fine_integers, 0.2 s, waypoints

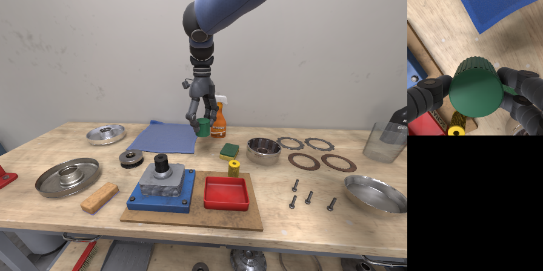R 734 60 167, -1 0 -100, 85 -53 -1, 48, tips 0 -36 176, 15 34 178, -15 34 177. Camera 147 5 432, 88 7 -47, 8 -100 0
73444,5960,16664,-27446,-15246,137,4762,0,-3611,17581,1517,3432,17776,-1517,3370,17731

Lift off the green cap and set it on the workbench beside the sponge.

73592,5890,11226,-27525,-15213,32,3292,0,-243,16371,1517,868,17029,-1517,894,17007
